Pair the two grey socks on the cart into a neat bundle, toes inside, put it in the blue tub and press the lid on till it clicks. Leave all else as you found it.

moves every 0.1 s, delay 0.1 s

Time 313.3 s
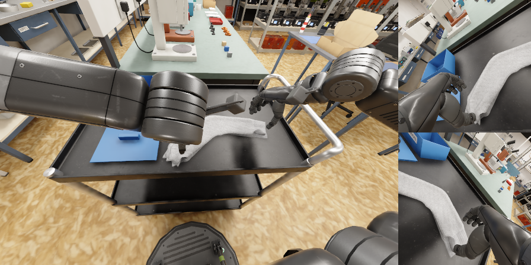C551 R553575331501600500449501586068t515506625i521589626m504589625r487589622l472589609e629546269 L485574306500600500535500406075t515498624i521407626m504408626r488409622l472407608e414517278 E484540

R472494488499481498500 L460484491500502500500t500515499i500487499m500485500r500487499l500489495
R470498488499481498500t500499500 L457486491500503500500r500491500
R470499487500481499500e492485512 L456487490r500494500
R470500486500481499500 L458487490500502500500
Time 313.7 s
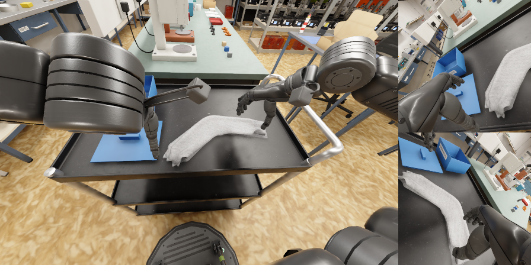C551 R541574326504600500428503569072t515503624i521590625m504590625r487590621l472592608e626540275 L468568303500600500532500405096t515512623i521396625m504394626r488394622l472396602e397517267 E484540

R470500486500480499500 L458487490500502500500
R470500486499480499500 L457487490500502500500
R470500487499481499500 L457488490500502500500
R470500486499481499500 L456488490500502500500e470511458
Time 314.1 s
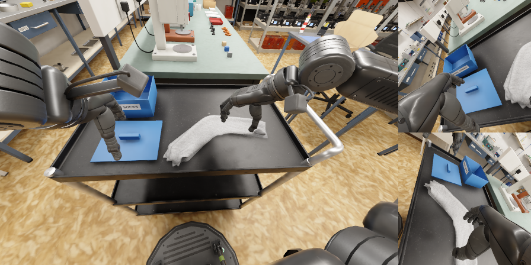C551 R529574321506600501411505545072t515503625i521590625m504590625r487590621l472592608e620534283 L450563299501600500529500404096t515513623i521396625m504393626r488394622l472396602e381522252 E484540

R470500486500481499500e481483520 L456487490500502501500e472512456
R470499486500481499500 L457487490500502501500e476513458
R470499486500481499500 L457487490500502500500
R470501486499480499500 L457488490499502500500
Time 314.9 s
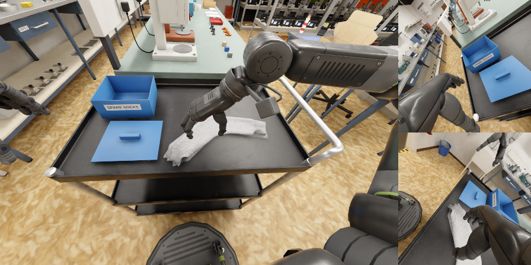C551 R504575310509600503401509490072t515503625i521590625m504590625r487590621l472592608e600524301 L414553292501600500522500403096t515513623i521396625m504393626r488393622l472396602e366535218 E484540

R471500487500480499500e465495520 L458487490500502501500
R471500487499481499500e465497519 L458487490500502500500
R472500487499482499500 L460488491500502500500
R473500487500482499500 L461488491500502501500
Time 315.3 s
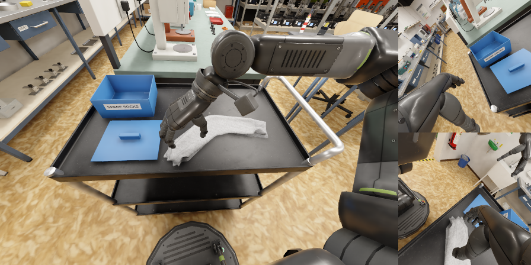C551 R491575304510599505408511462072t515503625i521590625m504590625r487590621l472592608e585522309 L396548288501600500519500402096t515513623i521396625m504393626r488393622l472396602e365540207 E484540

R479500489500485499500 L468490492500502501500
R485500492500489500500 L477492494
R492500496500494500500 L488494497
R498499498 L497497499
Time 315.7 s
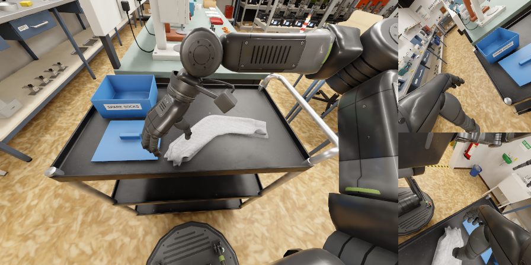C551 R484576301510599507416512447072t515503625i521590625m504590625r487590621l472592608e576523313 L385545286500600500518500402096t515513623i521396625m504393626r488393622l472396602e365542203 E484540

hold
R502499499500500500500
hold
hold
hold
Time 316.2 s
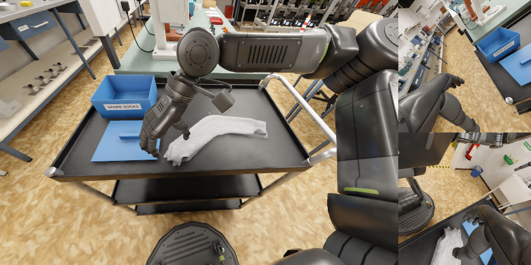C551 R484575301510599507416512447072t515503625i521590625m504590625r487590621l472592608e575523313 L385545286500600500518500402096t515513623i521396625m504393626r488393622l472396602e365542203 E484540

hold
R502499500 L503498499
R503500501 L504498499
hold
hold
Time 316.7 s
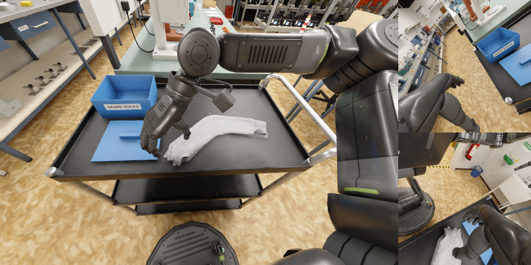C551 R484576302510599507416512447072t515503625i521590625m504590625r487590621l472592608e575523313 L385545286500600500518500402096t515513623i521396625m504393626r488393622l472396602e365542203 E484540

hold
hold
hold
hold
hold
L501499500
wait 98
R501503499500501500500i500499500m500499500r500499500l500497501
R501509499500503500500t500504500i500495500m500495500r500495500l500493501
R501517499500506500500e501501500
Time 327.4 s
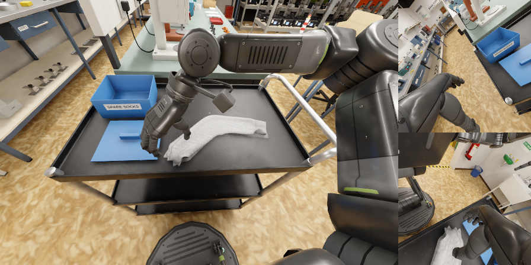C551 R484577302510599506416512448072t515503625i521590625m504590625r487590621l472590609e576524313 L385545286500600500518500402096t515513623i521396625m504393626r488393622l472396602e365542204 E484540

R501522499500507500500t500504500i500495500m500495500r500495500l500495500e501503501
R501524499500506500500t500504500i500495500m500495500r500495500l500496500e501505502
R501523499500505501500t500504500i500495500m500495500r500495500l500495500e500506502
R501517500t500504500i500495500m500495500r500495500l500495500
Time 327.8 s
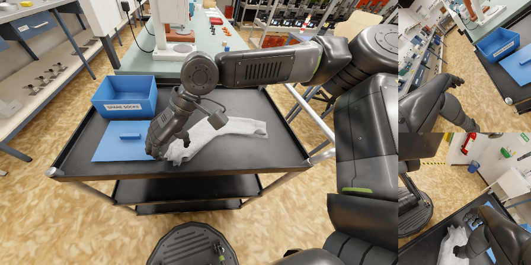C551 R484587301511599505411512456060t515508625i521583625m504583625r487583621l472583609e576525314 L385545286500600500518500402096t515513623i521396625m504393626r488393622l472396602e365542204 E484540

R502510500t500504500i500495500m500495500r500495500l500495500
R503504501t500504500i500495500m500495500r500495500l500495500
R504501501t500504500i500495500m500495500r500495500l500495500
R504500501t500505500i500495500m500495500r500495500l500495500
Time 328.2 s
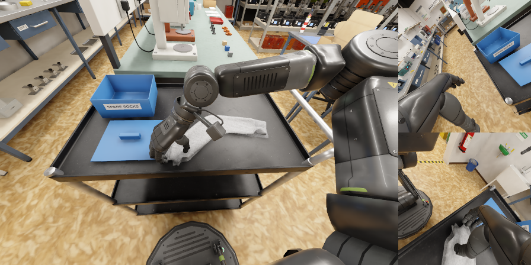C551 R485590302511599505411512457049t515513625i521577626m504577625r487577621l472576609e577527314 L385544286500600500518500402096t515513623i521396625m504393626r488393622l472396602e365542203 E484540

R504500500t500505500i500495500m500495500r500495500l500495500
R504500501t500505500i500495500m500495500r500495500l500495500
R504499501t500505500i500495500m500495500r500495500l501495500
R504499501t500505500i500495500m500495500r500495500l501495500
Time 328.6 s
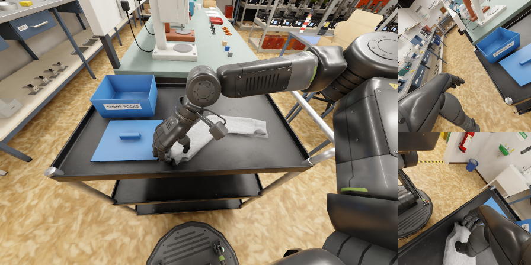C551 R486591302510599505411512457037t515518625i521571626m504571625r487571621l472570609e578527314 L385544286500600500518500402096t515513623i521396625m504393626r488393622l472396602e365542204 E484540

R504500501t500505500i500494500m500495500r500495500l500495500
R504500501t500505500i500494500m500495500r500495500l500495500
R504500500t500505500i500494500m500495500r500495500l500495500
R504500500t500506500i500494500m500495500r500495500l500495500
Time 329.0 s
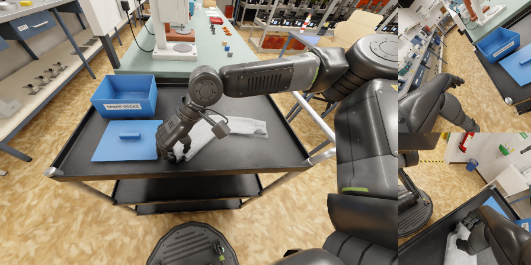C551 R487591303510599505411512457025t515524625i521564626m504565625r487565622l472564609e579528313 L385544286500600500518500402096t515513623i521396625m504393626r488393622l472396602e365542204 E484540

R504500501t500506500i500494500m500495500r500495500l500495500
R504500501t500506500i500494500m500495500r500495500l500495500
R504500501t500506500i500494500m500495500r500495500l500494500
R504500501t500506500i500494500m500495500r500495500l500494500
